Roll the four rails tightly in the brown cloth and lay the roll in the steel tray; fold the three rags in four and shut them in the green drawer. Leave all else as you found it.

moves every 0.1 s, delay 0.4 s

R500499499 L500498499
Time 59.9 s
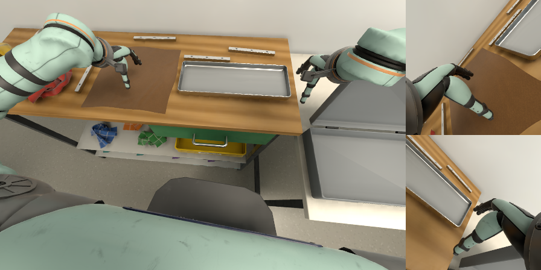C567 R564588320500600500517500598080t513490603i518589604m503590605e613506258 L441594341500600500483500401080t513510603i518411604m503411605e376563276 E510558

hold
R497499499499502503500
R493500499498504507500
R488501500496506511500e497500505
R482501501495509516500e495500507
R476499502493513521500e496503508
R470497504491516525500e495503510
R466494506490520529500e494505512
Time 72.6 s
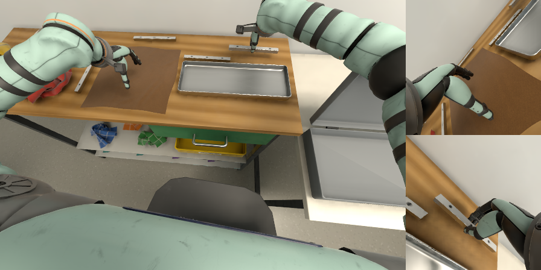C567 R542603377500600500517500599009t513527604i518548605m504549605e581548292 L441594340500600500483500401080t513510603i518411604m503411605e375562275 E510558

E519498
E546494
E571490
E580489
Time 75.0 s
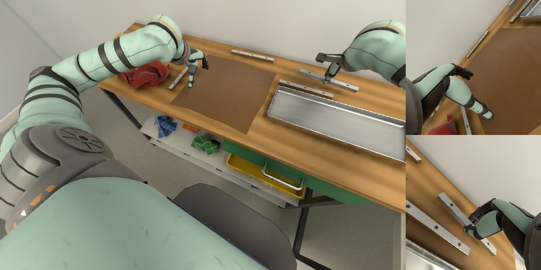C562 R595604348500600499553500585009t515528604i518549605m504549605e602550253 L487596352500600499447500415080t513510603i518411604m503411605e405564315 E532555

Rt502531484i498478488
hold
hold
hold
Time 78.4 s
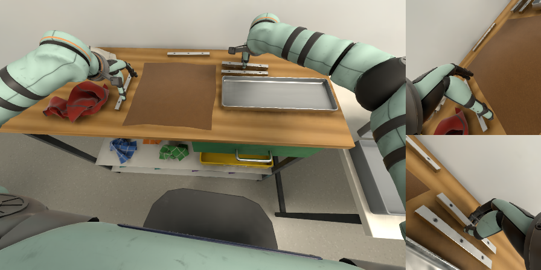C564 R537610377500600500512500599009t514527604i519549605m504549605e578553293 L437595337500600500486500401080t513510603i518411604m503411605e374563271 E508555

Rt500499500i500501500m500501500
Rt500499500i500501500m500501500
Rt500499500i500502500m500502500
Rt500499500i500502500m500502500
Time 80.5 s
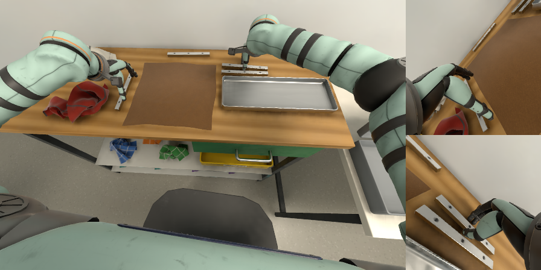C564 R537610377500600500512500599020t513523604i519555605m504555605e578553293 L437595338500600500486500401080t513510603i518411604m503411605e374564271 E508555

R500497496
R500498496t500496500i500504500m500504500
R501498496t500498500i500502500m500502500
R501498495t500495500i500505500m500505500
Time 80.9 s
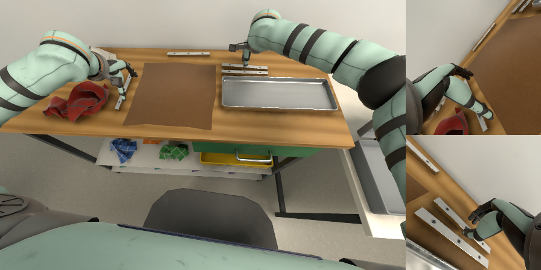C564 R537607377500600500512500599022t513522604i518557605m504557605e579552293 L437595338500600500486500401080t513510603i518411604m503411605e374564271 E508555

R500499495t500498500i500502500m500502500
R500498496t500494500i500506500m500506500
R500498496t500498500i500501500m500502500
R501498496t500493500i500506500m500506500
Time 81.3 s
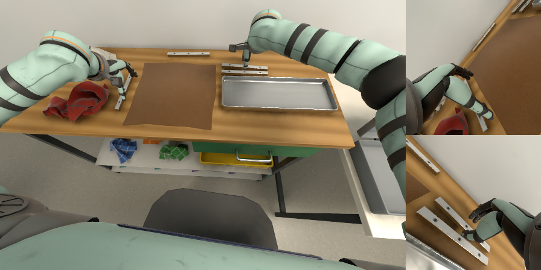C564 R537607375500600500512500599029t513518604i518561606m504560605e580551293 L437595338500600500486500401080t513510603i518411604m503411605e374564271 E508555

R501498496t500498500i500502500m500501500
R500498495t500493500i500507500m500506500
R500498495t500498500i500502500m500501500
R501498496t500493500i500506500m500507500
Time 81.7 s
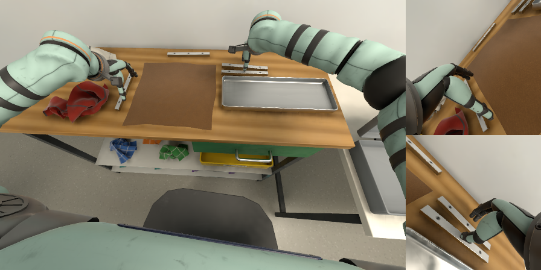C564 R537607374500600500512500599038t513514604i518565606m504565606e581551293 L437595338500600500486500401080t513510603i518411604m503411605e374564271 E508555

R501498496
Ri500504500
hold
hold
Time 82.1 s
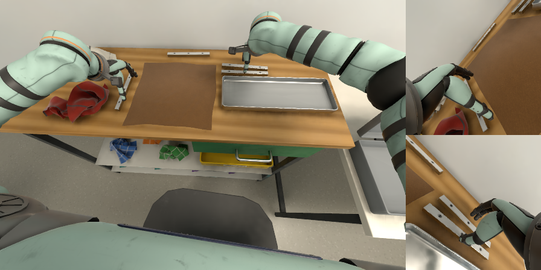C564 R537607373500600500512500599048t512509604i518570606m504569606e582551292 L437595338500600500486500401080t513510603i518411604m503411605e374564271 E508555

hold
R500501499 L498498501500507500500t500498501i500502501m500502500
R501503499 L495498503500514500500t500493502i500504501
R501504498500499500500 L494499504500517500500t500498501i500502501
R501504498 L495499505501517500500t500496501i500505501m500503500
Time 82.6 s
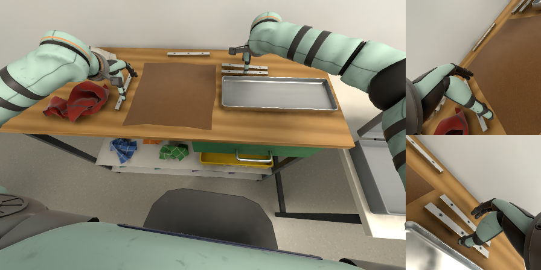C564 R537607372500600500512500599057t512504604i518574606m504574606e583551292 L437595338500600500486500401080t513510603i518411604m503411605e374564271 E508555

R501504499 L495498505501517500500t500486502i500511502m500507500
R501504499 L495499504500517500500t500496500i500505500m500504500
R500504499500499501500 L494499504500517500500t500499499m500505500
R500504498t500502500i500499500m500498500 L494499504500517500500t500503498i500499499m500505500
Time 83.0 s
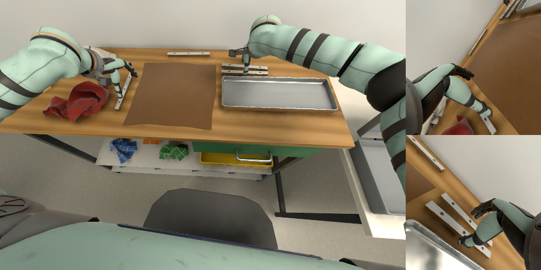C564 R537609372500600500511500599057t512504604i518574606m504574606e583552292 L435595339500600500466500406080t513507604i518414605m503412605e373563268 E508555

R501502498t500505500 L495498504501517500500t500500499m500501500
Rt501513500i499493500m500496500 L495498504501517500500t500491501i500506501m500503500e505508506
Rt500503500i500497500 L495499504500517501500t500498500i500501500e506508508
Rt500506500i500496500m500496500 L495499504500516501500t500496500i500503500m500505500e507506509
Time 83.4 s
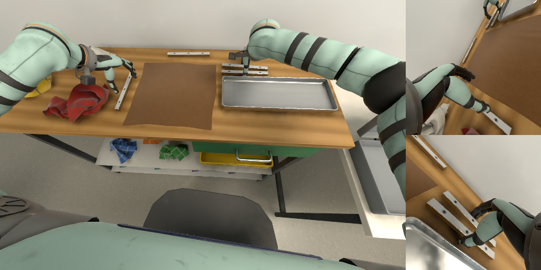C564 R537611372500600500510500599057t512504604i518574606m504574606e582554292 L432596342500600500443500418069t513501605i518420606m503418605e373564267 E508555

Rt501516498i500490499m500492499 L495498504500516500500i500501499m500505500
Rt501520496i500488498m500492498 L495498504500517500500t500497500i500502500m500505500
Rt502526493i499483497m500491498 L495499504500517500500t500496500i500503500m500505500
Rt499494501i500502501m500499501 L495499504500516500500t500496500i500504500m500505500
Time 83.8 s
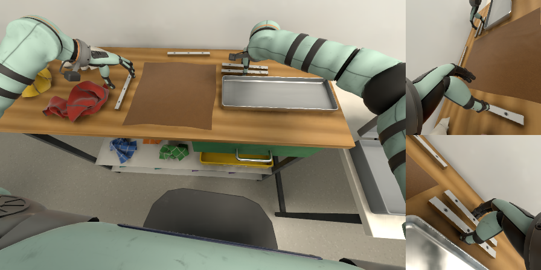C564 R537612372500600500510500599046t513511605i518570606m504571606e583554292 L430596344500600500423500436061t513497605i518423606m503422605e374566269 E508555

Rt499490502i500501501m500500502 L496501503500513501500
Rt500495501m500501501 L498503501501511501500t500497500i500503500m500503500
Rt500497501i500497500m500497500 L499504500500510500500t500498500i500501500m500501500
Rt500502500i500496500m500496500 L499504500500509500500t500489499i500507499m500504499
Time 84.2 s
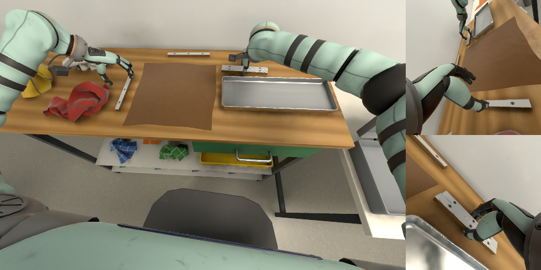C564 R537612372500600500510500599026t513524603i517562605m504563604e582554292 L427596347501600500408501460052t513493605i518427606m504429605e378568274 E508555

Rt500505499i500496499m500498499 L500504500500509501500t500498500i500504500m500502500
Rt501514497i500491498m500496499 L499504500500510501500t500492499i500506500m500504500
Rt502522493i500485496m500493497 L499504500501510500500t500502500i500501500m500501500
Rt502523492i500484495m500492497 L499504500500509500500t499500500i500502500m500502500
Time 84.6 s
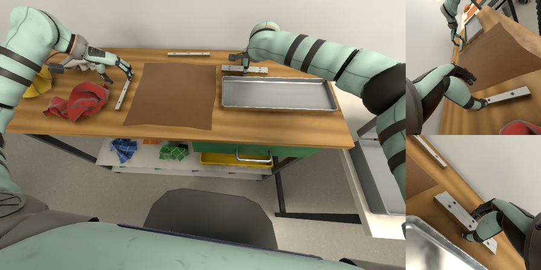C564 R537612372500600500510500599033t513517605i518563606m504563606e582554292 L426598348501600500403501474047t513490605i518430606m504431605e380569277 E508555

Rt503526490i499481494m500491497 L499504500500509500500t500502500
Rt503528488i499480493m500490497 L499504500500510500500t500499500i500502500m500502500
Rt503531487i499478493m500488497 L499504500500510501500t501494500i500504500
Ri499477492 L499503501501509501500t500498500i500502500
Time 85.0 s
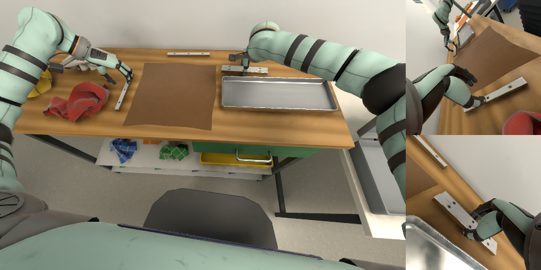C564 R537612372500600500510500599025t513523604i518560605m504561605e582554292 L425601348500600500401500488037t513485604i518435605m504435605e382570279 E508555

L499504500501509500500t500495500i500504500m500502500
Rt504531486 L500504500500509500500t501486497i500510498m500506499
Rt504531486 L500501499500506500500t500501500i500499500m500501500
Li500497500
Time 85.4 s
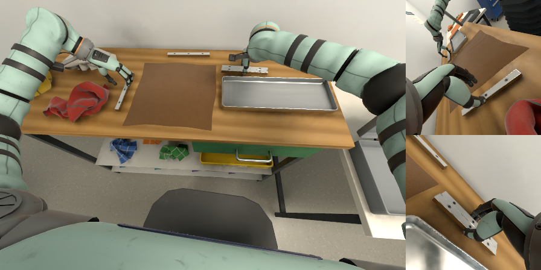C564 R537612372500600500510500599024t513523604i518559605m503560605e582554292 L424603349500600500400500504033t513483604i518438605m504436605e385570282 E508555

Rm501489496 Lm500498501
L501498499
hold
hold
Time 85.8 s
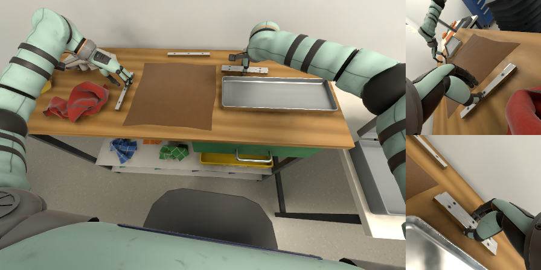C564 R537612372500600500510500599024t512523604i516559605m503560605e582554292 L424605349501600500401501514027t513479604i518441605m504439605e387571285 E508555

hold
hold
hold
hold
hold
Rt503531486
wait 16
L500501498500499500500t500499500m500501500
L500503498i500501500m500502500
L500504498500498501500t500495500i500502500
L499504498t500499500i500501500
L499504498500499500500t500496500i500502500m500502500
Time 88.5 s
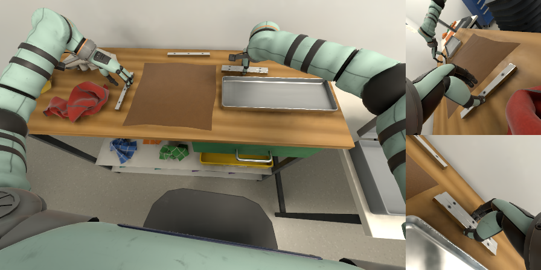C564 R537612372500600500510500599024t512523604i516559605m503560605e582554292 L424605350500600500401500514032t513483604i518439605m504438605e387571285 E508555

L500504499500499500500t500501500i500501500m500501500
L500503499500499500500
Rt503531486 L500502499
L501502499i500499500
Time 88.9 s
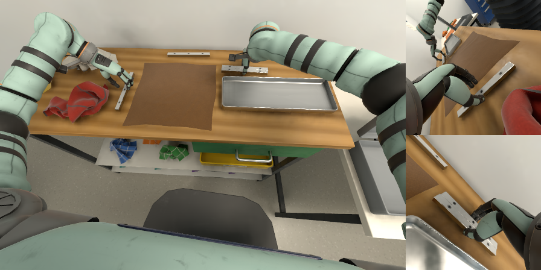C564 R537612372500600500510500599024t512523604i516559605m503560605e582554292 L423608349500600500401500512027t513480604i518440605m504440605e387572284 E508555

L501502498
L501502498
L501502499
L501501499
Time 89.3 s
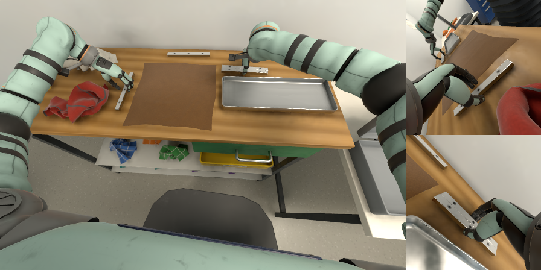C564 R537612372500600500510500599024t512523604i516559605m503560605e582554292 L423610349500600500401500511027t513481604i518441605m504441605e387573284 E508555

hold
hold
Lt500498500i500502500m500503500
Lt500495500i500504500m500505500
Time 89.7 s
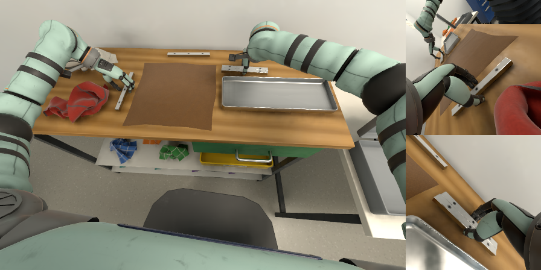C564 R537612372500600500510500599024t512523604i516559605m503560605e582554292 L423612349500600500401500511028t513481604i518440605m504441605e387574284 E508555

Lm500505500
Lt500496500i500504500m500505500
Lt500496500i500504500m500505500
Li500504500m500506500
Lt500496500i500504500m500500499
